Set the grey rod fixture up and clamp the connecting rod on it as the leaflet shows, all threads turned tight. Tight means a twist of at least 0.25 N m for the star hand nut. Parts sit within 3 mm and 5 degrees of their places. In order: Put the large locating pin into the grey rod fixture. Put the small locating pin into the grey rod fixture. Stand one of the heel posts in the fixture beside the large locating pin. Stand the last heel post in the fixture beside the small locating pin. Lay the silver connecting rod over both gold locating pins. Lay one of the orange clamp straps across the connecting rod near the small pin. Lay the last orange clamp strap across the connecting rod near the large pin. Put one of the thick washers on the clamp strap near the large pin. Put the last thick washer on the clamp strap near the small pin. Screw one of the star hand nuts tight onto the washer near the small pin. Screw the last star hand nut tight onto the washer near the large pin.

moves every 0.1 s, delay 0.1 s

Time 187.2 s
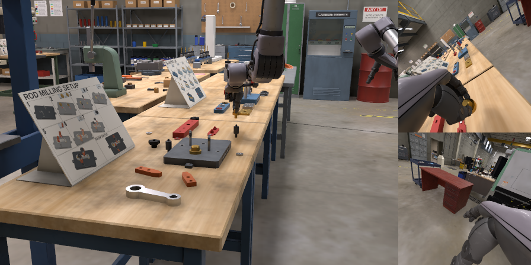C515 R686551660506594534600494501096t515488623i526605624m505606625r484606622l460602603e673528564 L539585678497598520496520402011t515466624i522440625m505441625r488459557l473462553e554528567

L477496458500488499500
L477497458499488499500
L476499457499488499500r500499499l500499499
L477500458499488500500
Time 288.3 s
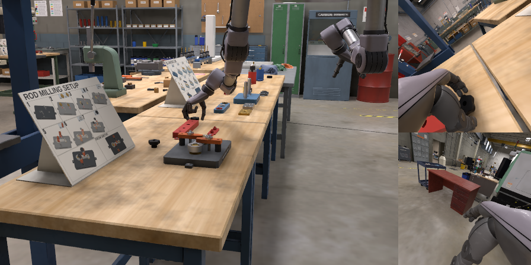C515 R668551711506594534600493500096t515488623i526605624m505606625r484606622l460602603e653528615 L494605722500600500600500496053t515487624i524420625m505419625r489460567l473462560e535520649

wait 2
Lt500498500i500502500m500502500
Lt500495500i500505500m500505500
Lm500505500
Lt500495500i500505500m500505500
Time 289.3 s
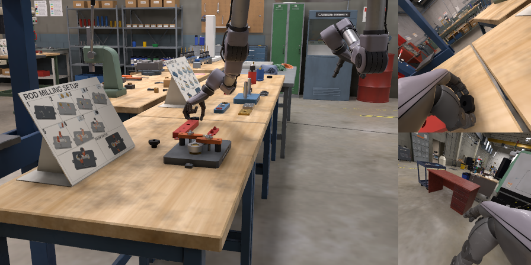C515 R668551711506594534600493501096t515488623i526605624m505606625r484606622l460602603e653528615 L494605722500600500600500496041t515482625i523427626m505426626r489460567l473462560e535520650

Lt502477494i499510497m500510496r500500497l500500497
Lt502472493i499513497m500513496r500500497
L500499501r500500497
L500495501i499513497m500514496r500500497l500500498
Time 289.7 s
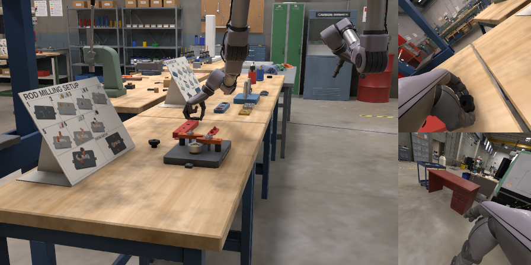C515 R668551711506594534600493501096t515488623i526605624m505606625r484606622l460602603e653528615 L494605722500600500600500496037t515480624i523428625m505427625r489460564l473462557e535520650

L500489499r500500497l500500498
L499483495501500501500r500500497l500500498
L498479490503499502500t502473493i499513497r500499497l500500498
L496478478507499504500t502470491i499515496m500515495l500499498
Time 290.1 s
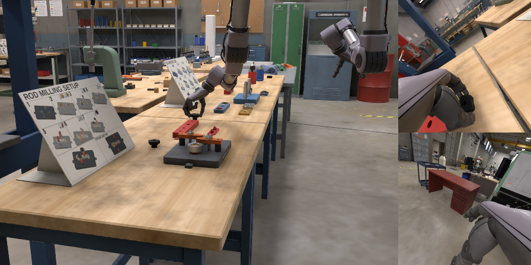C515 R668551711506594534600493501096t515488623i526605624m505606625r484606622l460602603e653528615 L494600721499600502600501496037t515480624i523428625m505427625r489460560l473462555e535522646

L494480467511499506500m500516495r500499498l500499498
L492486460512498507500r500499498l500499498
L492490459512498508500l500499498
L493494463510499506500
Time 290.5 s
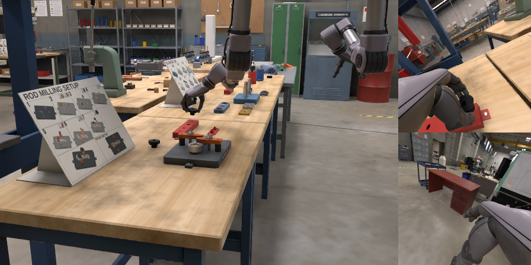C515 R668551711506594534600494501096t515488623i526605624m505606625r484606622l460602603e654528615 L491592707489598517599511499037t514480624i523429625m505427625r488458557l473461552e535527624

L494498468507499504500t504469491r500499499l500499499
L494500477505499503500
L496501484503500502500
L498501490
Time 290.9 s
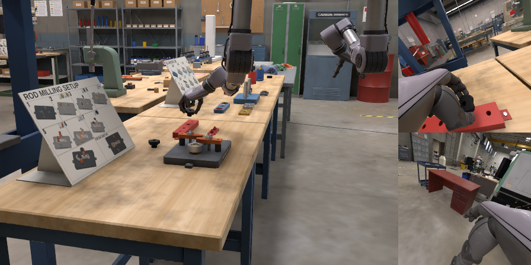C515 R668551711506594534600493501096t515488623i526605624m505606625r484606622l460602603e654528615 L489591695483595526599517502037t515479624i523429625m505427625r488457556l472460551e535527606

L499501494
L499501497
hold
hold
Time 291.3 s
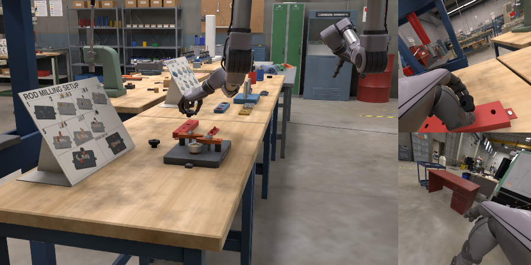C515 R668551711506594534600493501096t515488623i526605624m505606625r484606622l460602603e654528615 L488591692483595527598517502037t515479624i523429625m505427625r488457556l472460551e534527603

hold
B496499503
B486495513
B473489526
B460483538
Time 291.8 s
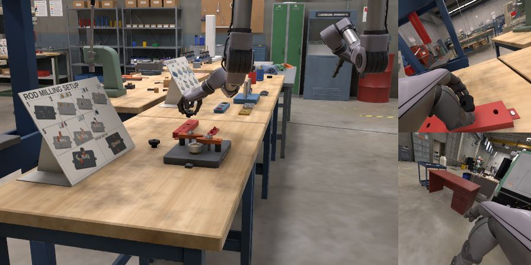C515 R667551711506594534600493502096t515488623i526605624m505606625r484606622l460602603e654528614 L487591689482595527598517503037t515479624i523428625m505427625r488457556l472460551e535527600

B452479546
B449477550
B448477551
B452479547
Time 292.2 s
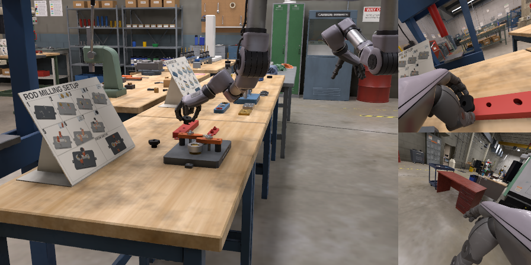C515 R662551699501594534599493515096t515488623i526605624m505606625r484606622l460602603e662528602 L487591655479595524597517516037t515479624i523429625m505427625r488457556l472460551e545527573

B461483538
B471488528
B486494513
L498498503
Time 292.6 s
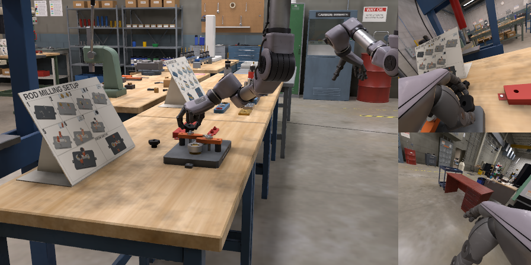C515 R659551689497594534596493527096t515488623i526605624m505606625r484606622l460602603e670528592 L491592623477595521595517528037t515479624i523429625m505427625r488457556l472460551e558527549

hold
hold
hold
hold
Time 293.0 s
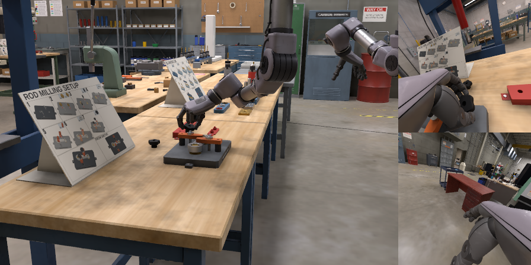C515 R658551689497594534596493527096t515488623i526605624m505606625r484606622l460602603e671528592 L491591623476595521594517528037t515479624i523429625m505427625r488457556l472460551e559527549

hold
L500495498
L500491495
L500486490498500498500
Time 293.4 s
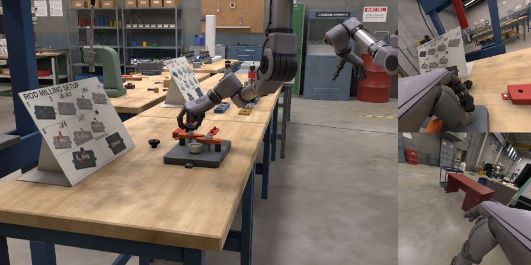C515 R659551689497594534596493527096t515488623i526605624m505606625r484606622l460602603e671528592 L491590622476595521594517528037t515479624i523429625m505427625r488457556l472460551e559527548

L500481485496500496500
L500480478493499492500
L500483474490498490500
L500489475490498489500
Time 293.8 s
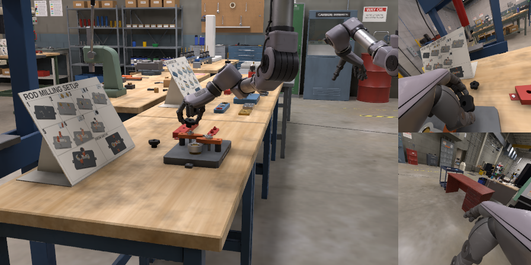C515 R659551689497594534596493527096t515488623i526605624m505606625r484606622l460602603e671528592 L491583615483597516595512528037t515479624i523428625m505427625r488457556l472460551e558526542

L500496479491499490500
L499501485493500492500
L499503490495500495500
L500503494497499497500
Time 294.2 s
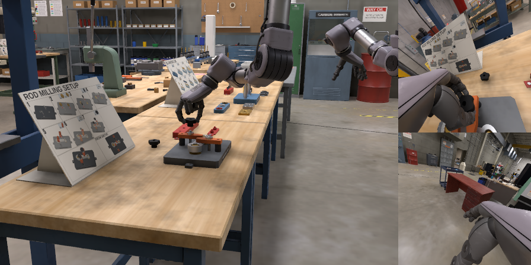C515 R659551689497594534596493527096t515488623i526605624m505606625r484606622l460602603e671528592 L492581606497600504596502528037t515479624i523428625m505427625r488457556l472460551e552524537

L500502496498499499500
L500501498
hold
L500500500
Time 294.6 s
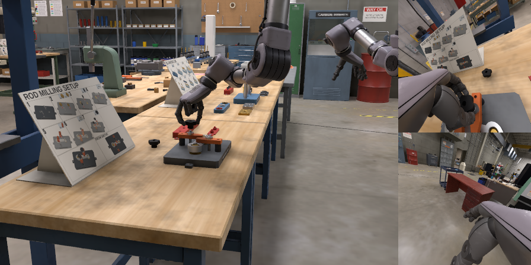C515 R659551689497594534596493527096t515488623i526605624m505606625r484606622l460602603e671528592 L492582603500600500596500529037t515479624i523428625m505427625r488457556l472460551e551524537

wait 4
L499499501
hold
L500499501
hold
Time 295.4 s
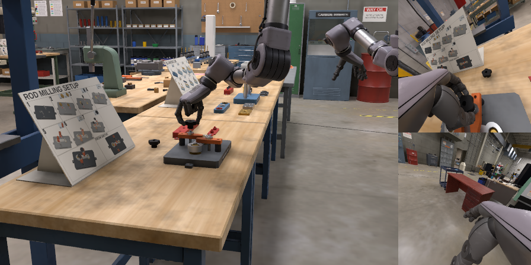C515 R659551689497594534596493527096t515488623i526605624m505606625r484606622l460602603e671528592 L492582604500600500596500529037t515479624i523428625m505427625r488457556l472460551e551524537

Lt502469490
L500500500
L499503501499500499500
L499506501498500499500
L499506501
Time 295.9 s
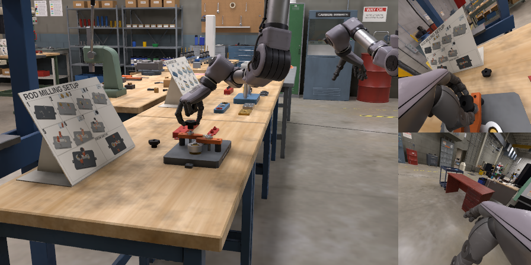C515 R659551689497594534596493527096t515488623i526605624m505606625r484606622l460602603e671528592 L492583604500600500596500529037t515479624i523428625m505427625r488457556l472460551e551524538

L500506500500502500500
L500504500500511500500
L500501500500522500500
L501501500500532500500
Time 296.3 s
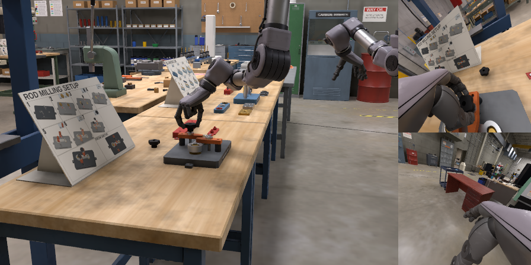C515 R659551689497594534596493527096t515488623i526605624m505606625r484606622l460602603e671528592 L492585604501600499597500523037t514479624i523429625m505427625r488457556l472460551e551524537

L501501500500539500500
L501501500500543500500
L501501499500543500500
L501501499501543499500
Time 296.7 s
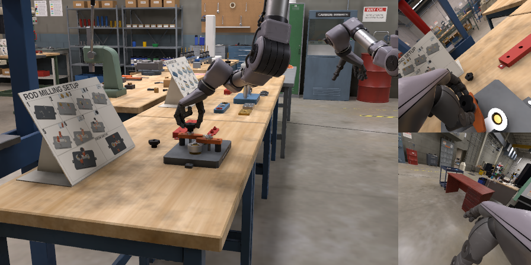C515 R659551689497594534596493527096t515488623i526605624m505606625r484606622l460602603e671528592 L492585604500600498595500469037t514479624i523429625m505427625r488457556l472460551e547519524

L500501499501543499500
L500501499501543500500
L500501499501542500500
L500501500500536500500
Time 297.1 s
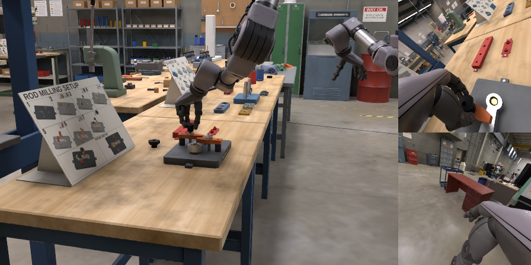C515 R659551689497594534596493527096t515488623i526605624m505606625r484606622l460602603e671528592 L493585604499600499557500418037t515480624i523429625m505427625r488457556l472460551e534508513

L500500500500528500500
L500498500501516499500
L500496500
L500496501500501500500
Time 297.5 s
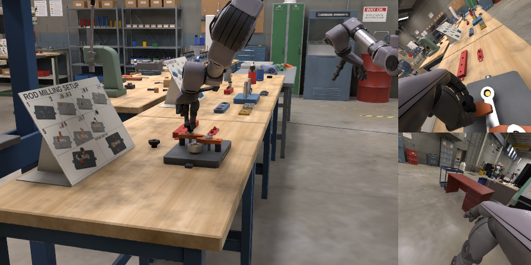C515 R659551689497594534596493527096t515488623i526605624m505606625r484606622l460602603e671528592 L493585604498600499521500402037t515480624i523429625m505427625r488457556l472460551e522501511

hold
hold
hold
L497498505501500499500t502484497i500507499m500508498
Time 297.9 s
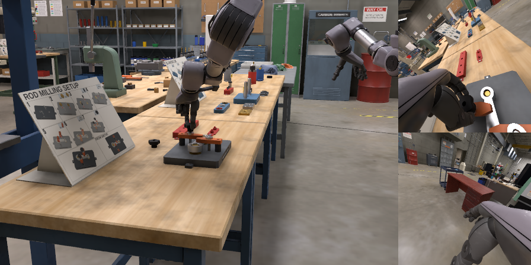C515 R659551689497594534596493527096t515488623i526605624m505606625r484606622l460602603e671528592 L493585603498600499519500402037t515479624i523429625m505427626r488457556l472460551e522501511

L494498510501500498500t501500500i500500501m500501500
L484498514t500499500i500499500m500499500
L476499517t499497499i500497500m500496500
L482499523t498491499i500497499
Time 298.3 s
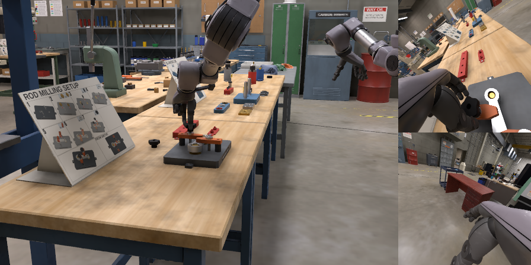C515 R659551688497594534596493527096t515488623i526605624m505606625r484606622l460602603e671528592 L489585606500600500519500402049t515492625i523429625m505428625r488457556l472460551e519501514

L496500528i500497500m500497500
L512500525t504494499i501495500m500495500
L524500515t507499500i501492500m500493500r500502505l500501504
L528502498t507504501m500495500r500501505l501502505
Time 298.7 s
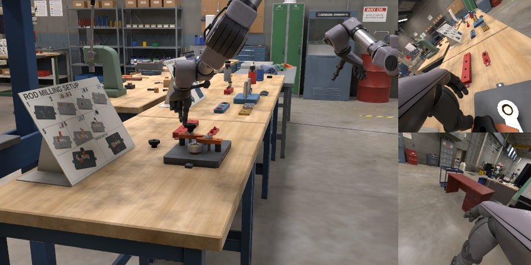C515 R658551689497594534596493527096t515488623i526605624m505606625r484606622l460602603e671528592 L488584617500600501518501402043t511481623i523425625m505423625r488457556l472460551e519507522

L524503484t507507501i500496500r500500506l501502506
L510504474t504509502r500501505l500501504
L497504470t501512501r500501505l500500503
L483503477t496513501l500500502
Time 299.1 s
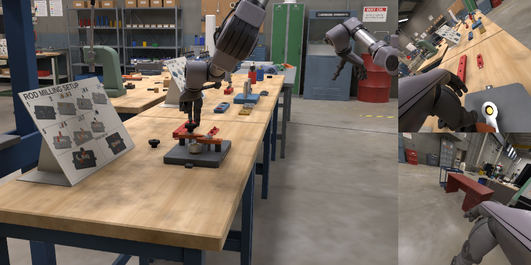C515 R659551689497594534596493527096t515488623i526605624m505606625r484606622l460602603e671528592 L496584612500600501519501402047t523481624i524419625m505419625r489459563l473462558e525507517

L473502489t495510500
L473500506t494504500
L481500519t493497500
L497500525t493491500
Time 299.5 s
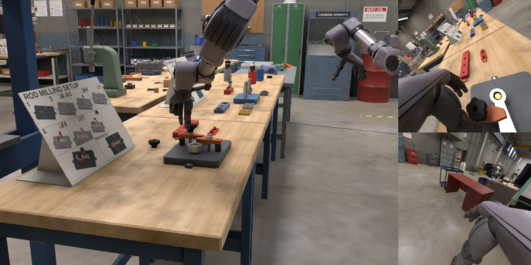C515 R658551689497594534596493527096t515488623i526605624m505606625r484606622l460602603e671528592 L486585609500600500519500402066t518500624i524419625m505419625r489459566l473462559e518502516

L511500526t496487500
L523500517t503485501
L530501503t510485501
L527503485t513493501
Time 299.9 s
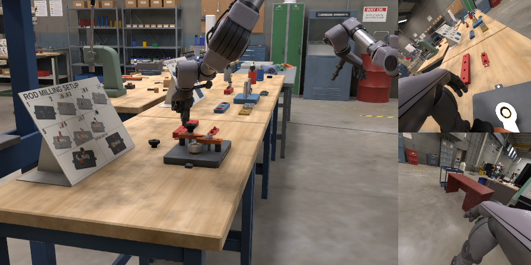C515 R658551689497594534596493527096t515488623i526605624m505606625r484606622l460602603e671528592 L490584618499600501517501401048t503482623i524419625m505419625r489459566l473462559e522508522

L515504472t510503501
L497503471t507509502
L483503475t502516502
L473504487t496520502
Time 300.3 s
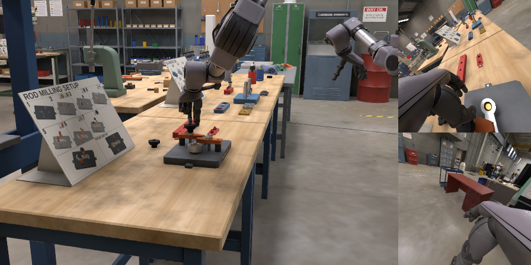C515 R659551689497594534596493527096t515488623i526605624m505606625r484606622l460602603e671528592 L495585610501600502519501402038t526472623i524419625m505419625r489459566l473462559e524506515

L469504500t491520502
L475500517t486509501
L492499528t490496500
L512500526t492489500
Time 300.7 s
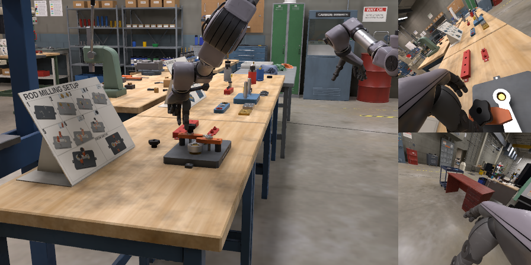C515 R658551688497594534596494528096t515488623i526605624m505606625r484606622l460602603e671528592 L485586609500600500519500402068t520502624i524419625m505419625r489459566l473462559e518503518

L524499519t499485500
L530501503t508486501
L529502487t516490502
L517504472t516502502
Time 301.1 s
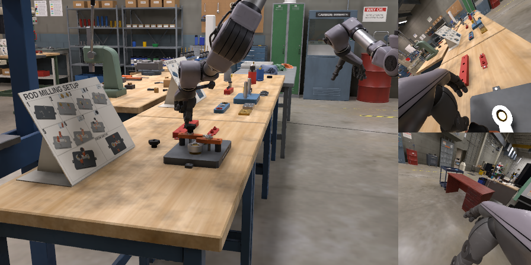C515 R658551689497594534596493527096t515488623i526605624m505606625r484606622l460602603e671528592 L493585617500600502517502401043t506477622i524419625m505419625r489459566l473462559e523509522

L498504468t508510502
L482504475t502515502
L473504487t496518502
L471503503t487515501
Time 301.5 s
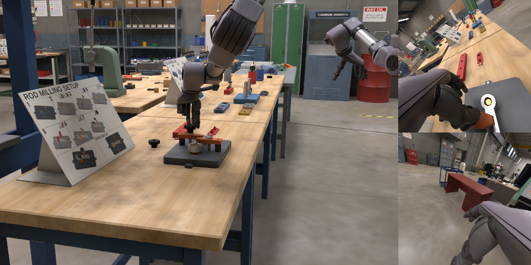C515 R659551689497594534596493527096t515488623i526605624m505606625r484606622l460602603e671528592 L493586608501600501519501402050t530484624i524419625m505419625r489459566l473462559e523504514

L476500519t486503500
L494499527t490494500
L511499527t496489500
L523500520t503488501
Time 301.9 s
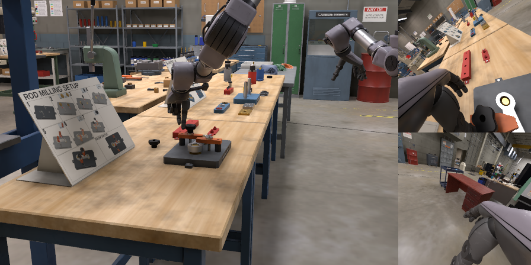C515 R658551689497594534596493527096t515488623i526605624m505606625r484606622l460602603e671528592 L485586614500600500518500402065t506499623i524419625m505419625r489459566l473462559e518505520

L529500510t510488501
L533502488t515494501
L526503469t510500500
L501502463t505503501
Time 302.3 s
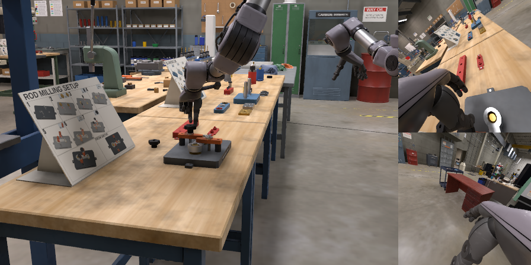C515 R659551689497594534596493527096t515488623i526605624m505606625r484606622l460602603e671528592 L497586615500600501518501402049t515482624i524419625m505419625r489459566l473462559e527511521

L480501468t501504501
L481500481t498503501
hold
L500501500t498501500
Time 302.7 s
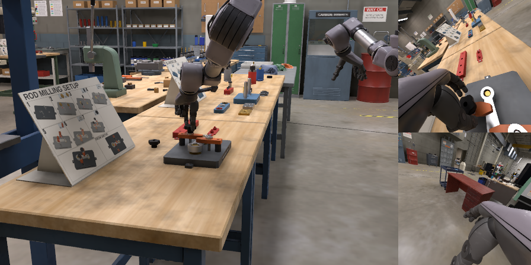C515 R658551689497594534596494527096t515488623i526605624m505606625r484606622l460602603e671528592 L492586604500600501519501402053t516487625i524419625m505419625r489459566l473462559e521501512

hold
hold
hold
L499495500500495500500
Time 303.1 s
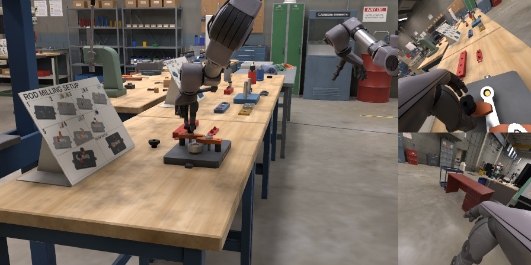C515 R659551689497594534596493527096t515488623i526605624m505606625r484606622l460602603e671528592 L492586604500600500519500402054t515487625i524419625m505419625r489459566l473462559e521501512

L498490501500489500500
L499492500500478500500
L500495500500468500500
L501498500500461500500
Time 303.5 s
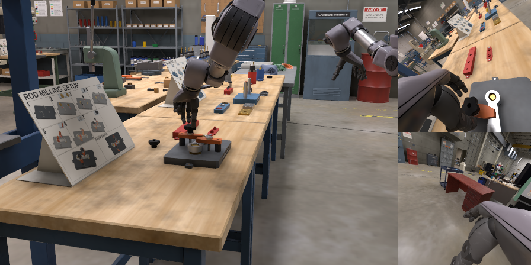C515 R658551689497594534596493527096t515488623i526605624m505606625r484606622l460602603e671528592 L492583604501600500542500409054t515487625i524419625m505419625r489459566l473462559e524502510

L500500501500456500500
L501501501500455500500
L501501500499456500500
L500501500499457501500
